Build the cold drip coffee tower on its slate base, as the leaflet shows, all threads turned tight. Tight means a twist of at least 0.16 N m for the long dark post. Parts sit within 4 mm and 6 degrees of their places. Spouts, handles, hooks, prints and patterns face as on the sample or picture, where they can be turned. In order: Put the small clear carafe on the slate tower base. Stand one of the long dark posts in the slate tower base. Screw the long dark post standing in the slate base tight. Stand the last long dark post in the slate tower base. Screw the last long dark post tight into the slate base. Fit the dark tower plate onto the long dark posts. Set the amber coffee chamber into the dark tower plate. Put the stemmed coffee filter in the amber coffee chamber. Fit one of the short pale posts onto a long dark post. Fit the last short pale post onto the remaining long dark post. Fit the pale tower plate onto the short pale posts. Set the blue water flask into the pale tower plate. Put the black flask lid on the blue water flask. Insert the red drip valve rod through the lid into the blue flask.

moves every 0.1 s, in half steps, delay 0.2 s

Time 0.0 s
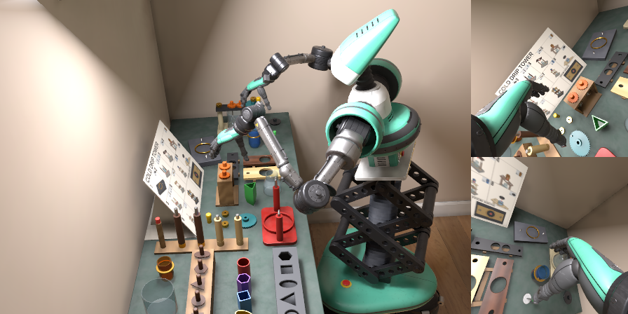C533 R501743723500600500408500540096t515488623i521606624m504606625r487607622l472604602e576719778 L476742629500600500592500461096t515512623i521394624m504394625r488393622l472396602e540748569

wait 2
Ri501500500r500489501l500498501
Ri502500500m501500500r500458494l502476507
Ri502500500m502500500r502437467l506446496
Rm502500500r503450448l507440468
Rl505462455
Rl501489465
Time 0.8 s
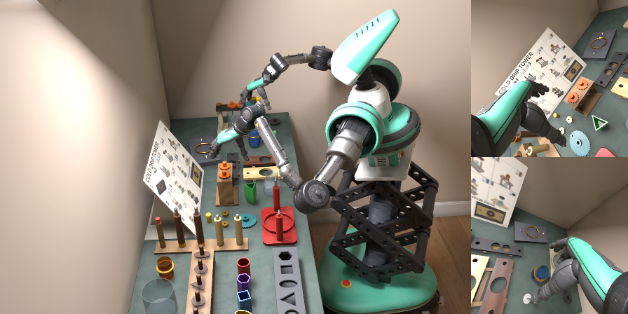C533 R501743723500600500408500540096t515488623i523605624m505606625r488549602l476561605e576719778 L476742629500600500592500461096t515512623i521394624m504394625r488393622l472396602e540748569

Rl500500486
Rr500501495l500501494
R502490499e496510495 L502492499
R504474499501500502500e494520487 L504474499501500502500e507472496
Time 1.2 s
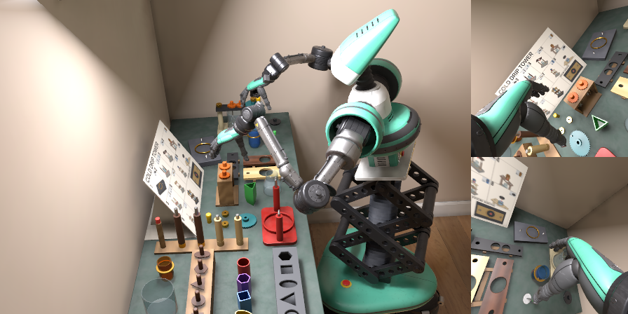C533 R501743723500600500408500540096t515488623i523606624m506606625r490539571l478538563e576719778 L476742629500600500592500461096t515512623i521394624m504394625r488393622l472396602e540748569

R504456499e495516478 L504456499e510450493
R503448497e496508472 L504448499e508440493
R502450499e494504468 L502448499e505440496
R498462501e497506470 L498458501e506448498
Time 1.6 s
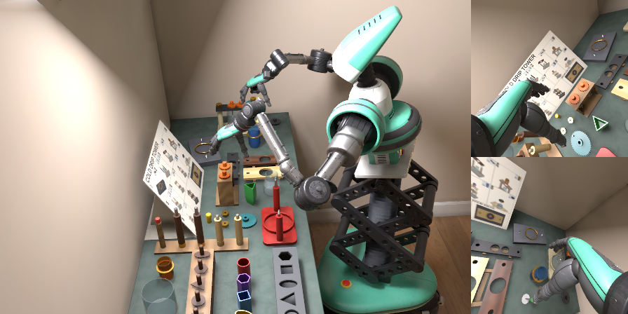C533 R502738723499600500408499540096t515488623i523606624m506606625r490540566l479539560e575721776 L476737629499600500592501461096t515512623i521394624m504394625r488393622l472396602e541742568

R496474501e501508470 L496474501e510456497
R496492501499500498500e502518472 L496492501499500498500e510472497
Re501520483
R500506500
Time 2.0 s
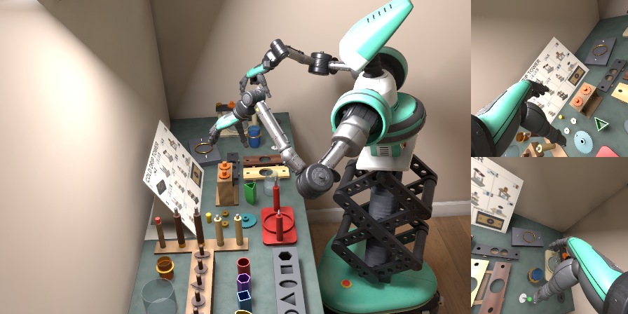C533 R501728723499600500408499540096t515488623i523606624m506606625r490540566l479539560e575723768 L476727628499600500592501461096t515512623i521394624m504394625r488393622l472396602e543729567

hold
hold
R506502486500492500500e502492506
R511512467500484500500t500503501i500494501m500497500e503490510
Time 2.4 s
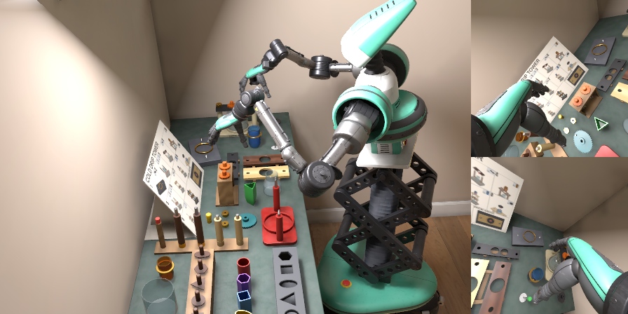C533 R501729723500600499408500540096t515488623i523606624m506606625r490540566l479539560e575725767 L476728629500600500592500461096t515512623i521394624m504394625r488393622l472396602e543730567

R514528443501476502500t500508501i500489501m500492500e503504503
R517542426500468500500t500512501i501486501m500488500
R522550414500464500500t500511500i501488500m500488500
R521554412500464500500t500511500i500496500m500488500 L500500500
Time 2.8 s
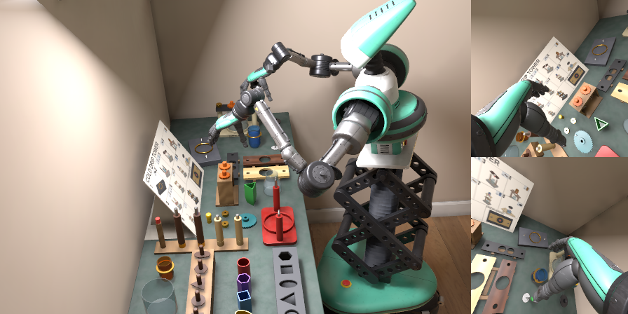C533 R504734714500600500404500527090t515494624i523596626m506601625r490540566l479539560e575726767 L476728629500600500592500461096t515512623i521394624m504394625r488393622l472396602e543730567

R521556412500464500500t500505500i500497500m500495500
R519558413500464500500t500503500i500499500m501500500
R515560414498464501500t500509500i500495500m500498500r500500499l500501499
R512560417498464501500t500502500i500499500
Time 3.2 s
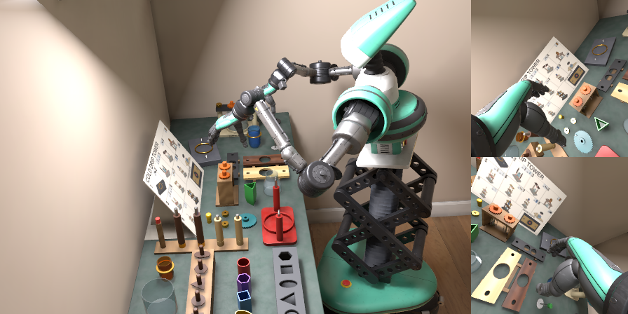C533 R508746695500600500400500500069t515505624i524588626m506589625r490540566l479539560e573733762 L476728629500600500592500461096t515512623i521394624m504394625r488393622l472396602e543730567

R506562419500464500500t500507500i500497500m500495500
R504562417500466500500t500497500i500501500m500499500l501500501e489518466
R505562415500466500500r500500501
R508558416498464501500
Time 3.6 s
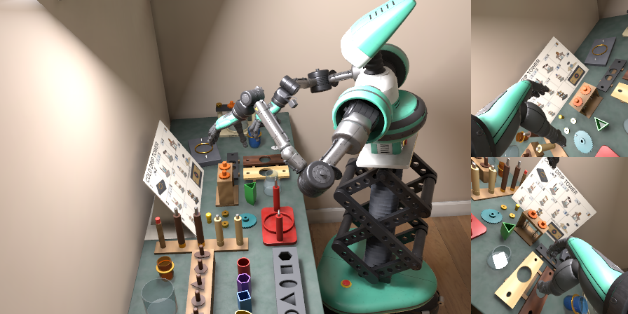C533 R510759677500600501404500473060t515511624i524585626m506586625r490540566l478540559e572738754 L476728629500600500592500461096t515512623i521394624m504394625r488393622l472396602e543730567

R510550424498464501500m500501500
R510540436498468501500
R507526460499474502500
R504514480500482500500
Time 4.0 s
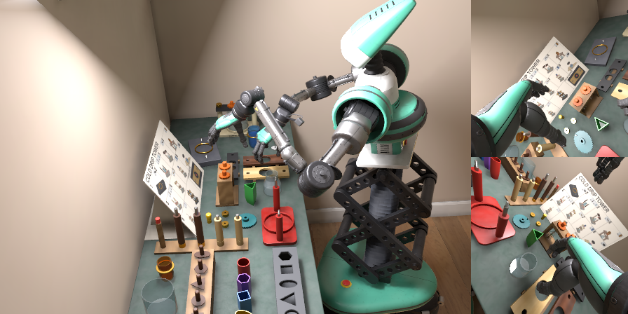C533 R512771660500600500414500449064t515507624i524586626m506587625r490540566l479539560e570742746 L476728628500600500592500461096t515512623i521394624m504394625r488393622l472396602e543730567

R502504493500490500500
hold
hold
hold
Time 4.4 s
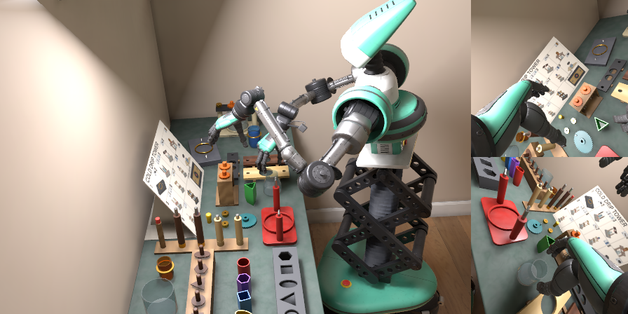C533 R512774655499600500421500439065t515507624i524586626m506587625r490540566l479539560e570742745 L476728629500600500592500461096t515512623i521394624m504394625r488393622l472396602e543730567

hold
R502520501
R506540500499500498500
R504548501
R502542501
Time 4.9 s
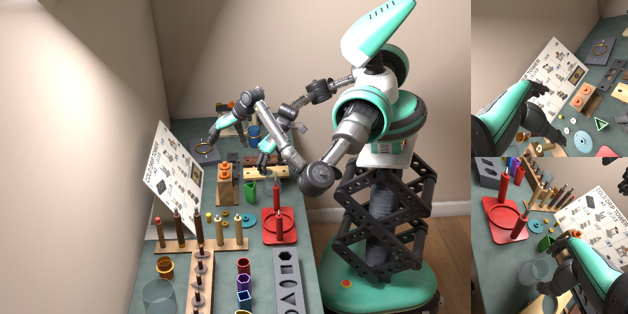C533 R513778655500600500421500439065t515507624i524586626m506587625r490540566l479539560e571744745 L476728629500600500592500461096t515512623i521394624m504394625r488393622l472396602e543730567

R502524501
R502508499
R500500500
Rt500503500i500498500m500497500
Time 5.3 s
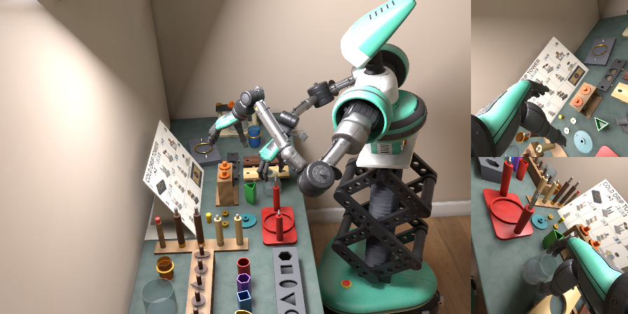C533 R513784656500600500421500439065t515507624i524586626m506587625r490540566l479539560e572747745 L476728629500600500592500461096t515512623i521394624m504394625r488393622l472396602e543730567

Rt500508500i500492500m500492500
Rt500512500i500489500m500488500
Rt500506500i500493500m500493500
Ri500501500m500500499r500500499l500500499
Rt500507499i499500500m500500499r500500497l500500497
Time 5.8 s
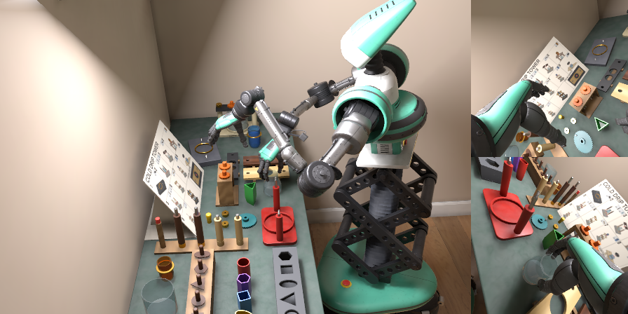C533 R513784656500600500421500439050t515514624i524579626m506580625r490540566l479539560e572747745 L476728629500600500592500461096t515512623i521394624m504394625r488393622l472396602e543730567

Rt501514498i499496499m500496498
Rm500495499r500500497l501500497
Rt501515497i500490498m500489498r500500497l501500498
Rr500500497l500500498
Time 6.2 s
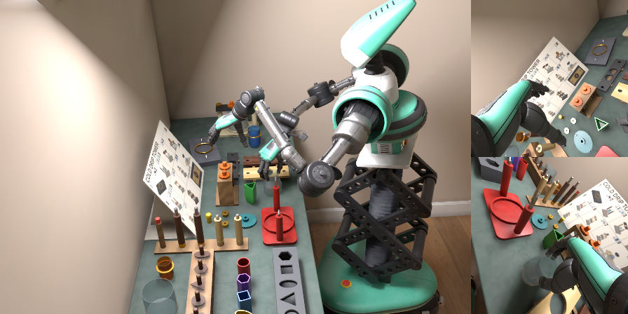C533 R513784656500600500421500439045t515519624i523578626m506579625r490540564l479539558e572747745 L476728629500600500592500461096t515512623i521394624m504394625r488393622l472396602e543730567

Rt501515497r500500497l500500498
Rt501516497i499492499r500500497l500500498
Rl500501498
R500496500r500501497l500501498
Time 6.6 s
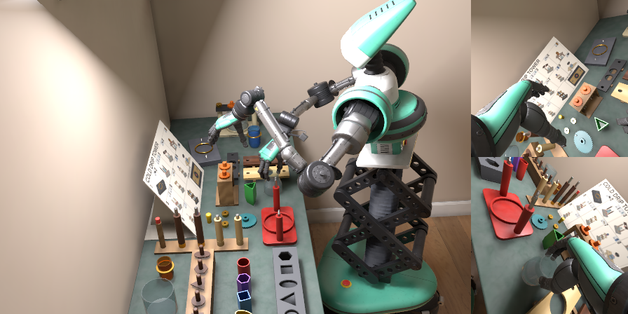C533 R513784656500600500421500439043t515518624i524576625m506577625r490540560l479540555e572747745 L476728629500600500592500461096t515512623i521394624m504394625r488393622l472396602e543730567

R501480502
R502458508500504500500e493480511
R511440528500510500500t501517497r499501499l500501499
R521428548500518500500
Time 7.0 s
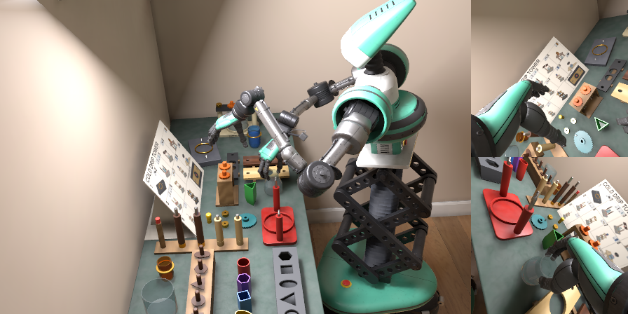C533 R513783656500600500421500439043t515518624i524576625m506577625r491541557l479541552e572746745 L476728629500600500592500461096t515512623i521394624m504394625r488393622l472396602e543730567

R526426563500524500500
R528428571500528500500r500502499
R529432575500530500500
R529434575502530499500
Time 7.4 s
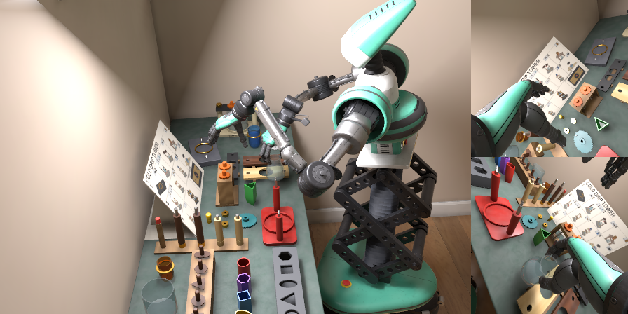C533 R518767667500600500413499452043t515518624i524576625m506577625r490542556l478542552e574741755 L476728629500600500592500461096t515512623i521394624m504394625r488393622l472396602e543730567

R529434575501530498500
R530436577501526498500e515472543
R530436577502522499500e520470546
R530436577502520499500e524472543
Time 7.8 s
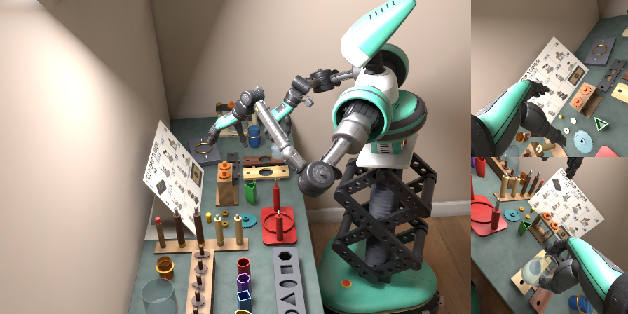C533 R523755681499600500405499469043t515518624i524576625m506577625r490543556l478542551e576738762 L476728629500600500592500461096t515512623i521394624m504394625r488393622l472396602e543730567

R529436575500516500500e525474542
R526442572499512498500
R519454557
R514466540502504499500e518474524
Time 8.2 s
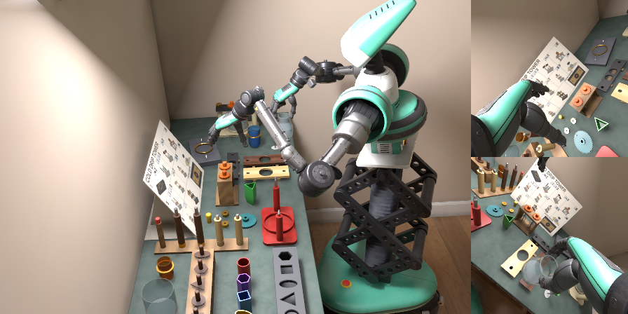C533 R530740699499600500401499484043t515518624i524576625m506577625r490543556l478542551e583732774 L476728629500600500592500461096t515512623i521394624m504394625r488393622l472396602e543730567

R508482520e512478517
Re504488507
hold
hold
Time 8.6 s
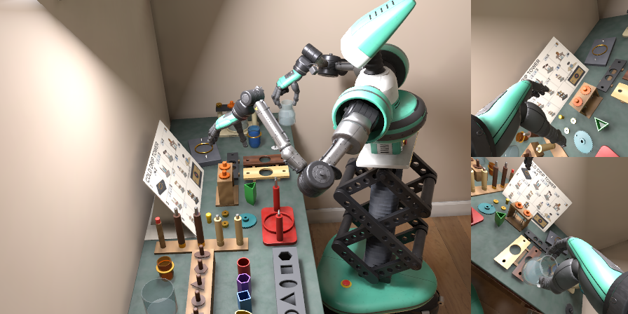C533 R533734706499600500401499487043t515518624i524576625m506577625r490543556l478542551e586728778 L476728629500600500592500461096t515512623i521394624m504394625r488393622l472396602e543730567

hold
B501502506
B503505515
B505509527
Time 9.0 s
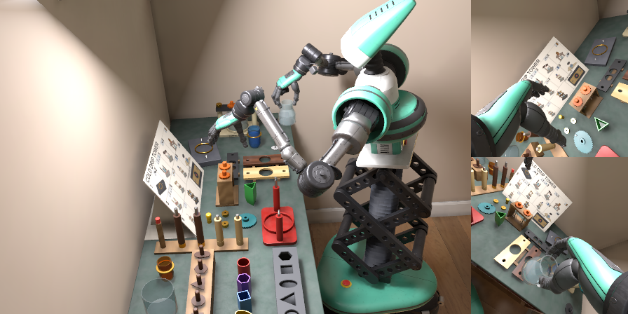C533 R533734706500600500401500487043t515518624i524576625m506577625r490543556l478542551e585728778 L476728628500600500592500461096t515512623i521394624m504394625r488393622l472396602e543730566

B506513537
B507517547
B509520556
B510522564
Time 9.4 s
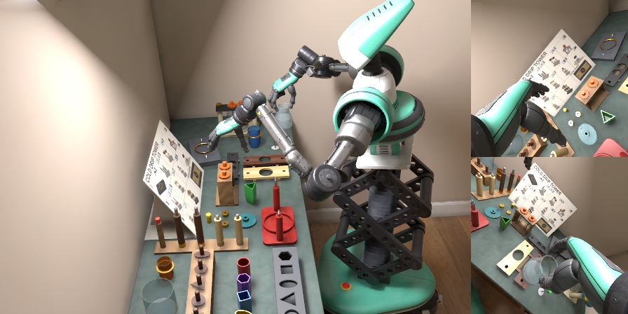C533 R526734695499600500402500478043t515518624i524576625m506577625r490543556l478542551e570728769 L476728613500600500595500469096t515512623i521394624m504394625r488393622l472396602e550730555

B511524570
B511526574
B512527577
B512528579
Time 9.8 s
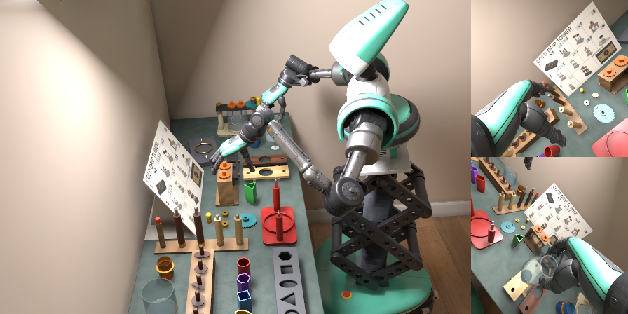C533 R515734668500600500409500460043t515518624i524576625m506577625r490543556l478542551e542728749 L482728578500600500599500488096t515512623i521394624m504394625r488393622l472396602e567730535

B512528580
B512527578
L502498501 B511526574
B511524569
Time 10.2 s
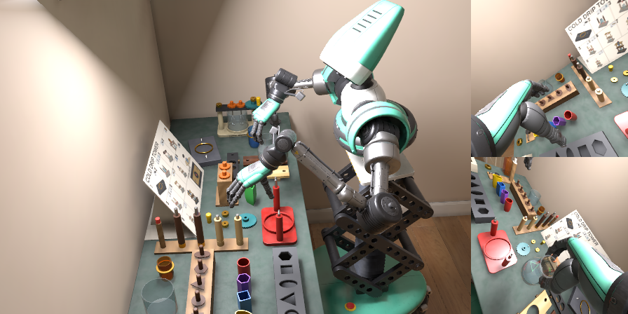C533 R509734638500600500419500441043t515518624i524576625m506577625r490543556l478542551e522728726 L496728543500600500600500509096t515512623i521394624m504394625r488393622l472396602e584730520

B510522563
B509519555
B507516546
B506513537
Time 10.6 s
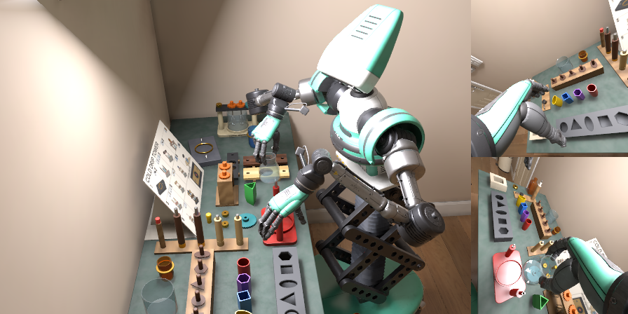C533 R510734606500600500433500426043t515518624i524576625m506577625r490543556l478542551e503728696 L517728511500600500595500530096t515512623i521394624m504394625r488393622l472396602e608730508

B504509527
B503505515
hold
hold
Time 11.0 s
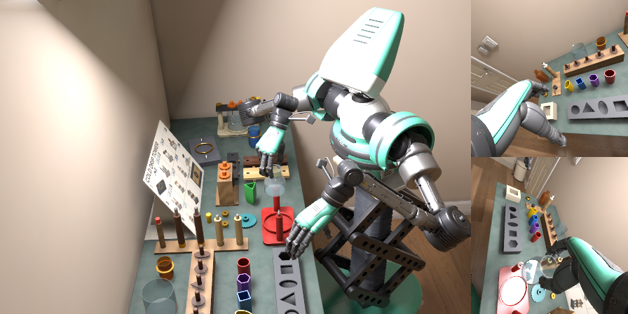C533 R513734590499600500442500419043t515518624i524576625m506577625r490543556l478542551e496728678 L531728495500600500591500541096t515512623i521394624m504394625r488393622l472396602e622730503

hold
hold
hold
hold
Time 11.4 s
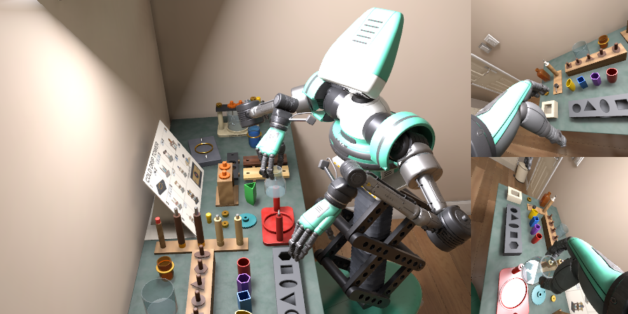C533 R513734589500600500443500418043t515518624i524576625m506577625r490543556l478542551e496728677 L532728495500600500591500541096t515512623i521394624m504394625r488393622l472396602e622730503

hold
hold
R500478508e494478508
R498458520e491456517
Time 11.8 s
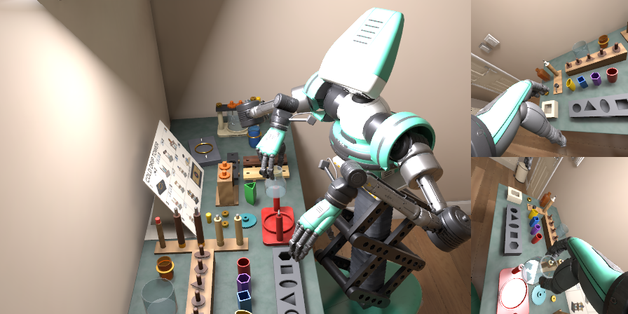C533 R513734589500600500443500418043t515518624i524576625m506577625r490543556l478542551e496728677 L532728495500600500591500541096t515512623i521394624m504394625r488393622l472396602e623730503

R493444546e495468533
R489444572e503488551
R482452593
R477464601
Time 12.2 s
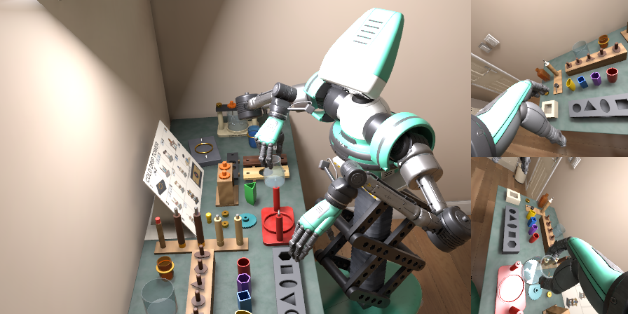C533 R512725596499600500443499418043t515518624i524576625m506577625r490543556l478542551e495722680 L532728495500600500591500541096t515512623i521394624m504394625r488393622l472396602e622730503

R469474604
R463480603502502499500
R456486601502506499500
R451490599502508499500
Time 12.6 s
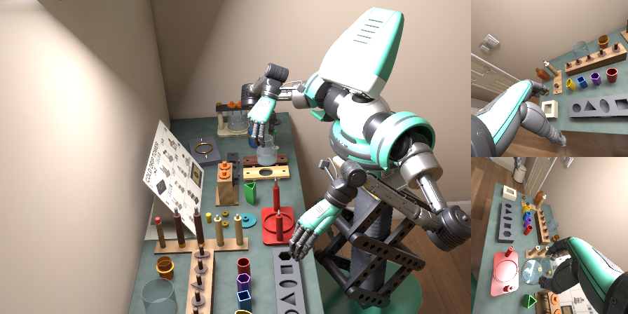C533 R505718619499600499442499418043t515518624i524576625m506577625r490543556l478542551e501722705 L532728495500600500591500541096t515512623i521394624m504394625r488393622l472396602e623730503

R443496593502510499500
R436502586502514499500
R441508574500514500500
R448510562500514500500e563478554
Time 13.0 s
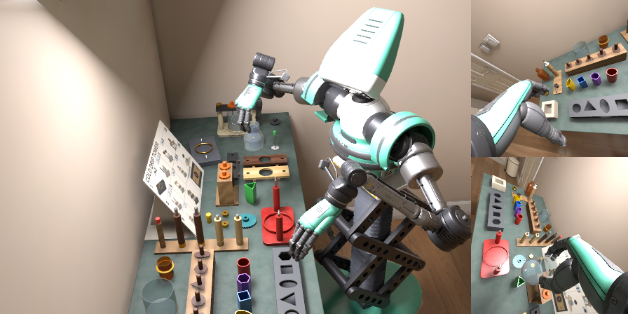C533 R493717639500600500436500423043t515518624i524576625m506577625r490543556l478542551e517719727 L532728495500600500591500541096t515512623i521394624m504394625r488393622l472396602e623730503

R449510558502514499500e526522517
R440518564502518499500e506562494
R432526573500524500500e510574491
R433532581500526500500
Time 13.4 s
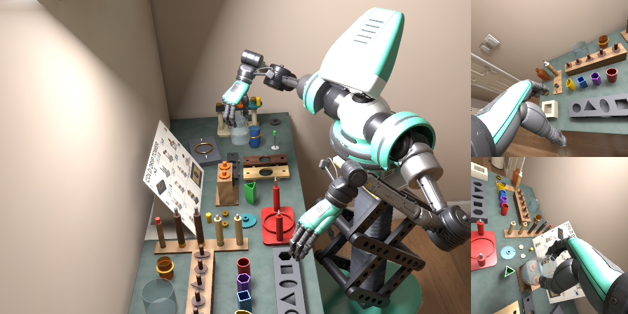C533 R481720653500600500428500431043t515518624i524576625m506577625r490543556l478542551e525722733 L532728495500600500591500541096t515512623i521394624m504394625r488393622l472396602e623730503

R438534584502526501500
R440536583502528501500
R442540583502528499500
R447542585502528499500
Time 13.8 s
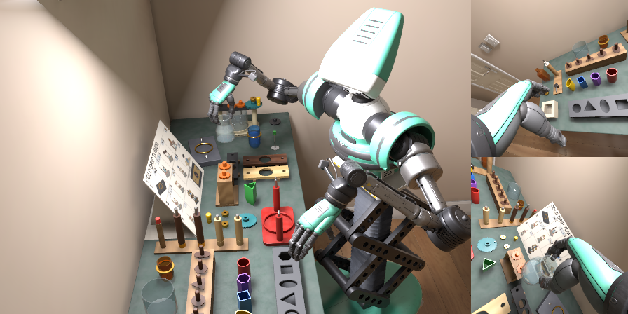C533 R467727671500600499416499446043t515518624i524576625m506577625r490543556l478542551e529735731 L532728495500600500591500541096t515512623i521394624m504394625r488393622l472396602e623730503

R449544587502528501500
R453546585502528501500
R455546587500528500500
R457548586500528500500
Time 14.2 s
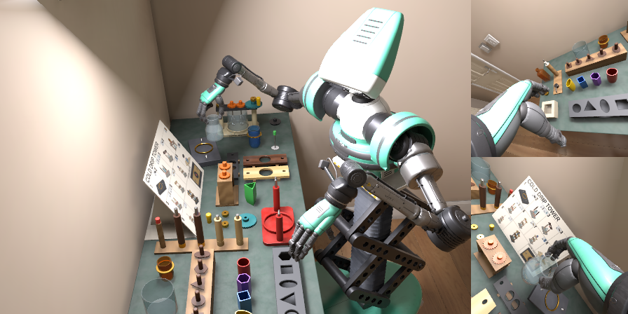C533 R457735687500600500408500462043t515518624i524576625m506577625r490543556l478542551e533741730 L532728495500600500591500541096t515512623i521394624m504394625r488393622l472396602e623730503

R459550586502528501500
R462552587502528501500
R466554586500528500500
R467558585500530500500
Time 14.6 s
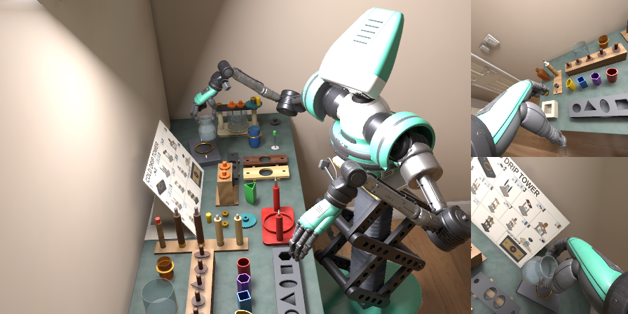C533 R448746706500600500402500481043t515518624i524576625m506577625r490543556l478542551e537746729 L532728495500600500591500541096t515512623i521394624m504394625r488393622l472396602e623730503

R469562583502532501500
R473566575502532501500
R478568563500532500500
R486556542500526500500
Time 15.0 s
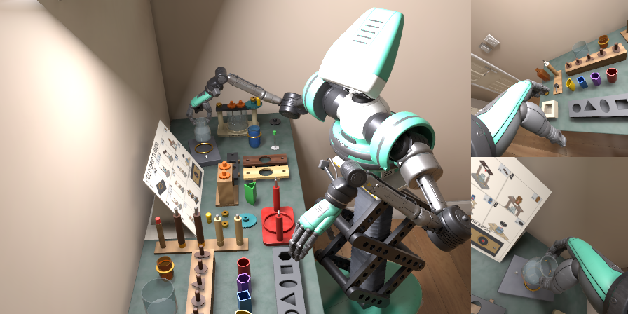C533 R442759725500600500400500503043t515518624i524576625m506577625r490543556l478542551e539749729 L532728495500600500591500541096t515512623i521394624m504394625r488393622l472396602e623730503

R493540519501518502500
R499520502501510502500
hold
hold
